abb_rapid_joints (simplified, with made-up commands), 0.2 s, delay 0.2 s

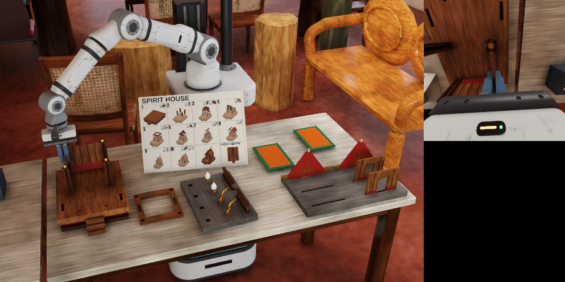R joints 62 57 69 0 53 -64, 375 -598 166, 0 0 -100, 2 -100 0, 5. Torso joints 608. Base. Camera 1901 -465 1105, -82 22 -52, 27 96 -2
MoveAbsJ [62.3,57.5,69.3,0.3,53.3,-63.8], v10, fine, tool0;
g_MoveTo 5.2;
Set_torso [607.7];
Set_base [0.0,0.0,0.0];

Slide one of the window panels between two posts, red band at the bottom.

MoveAbsJ [62.3,56.4,69.2,0.3,54.6,-63.7], v40, fine, tool0;
g_MoveTo 0.2;
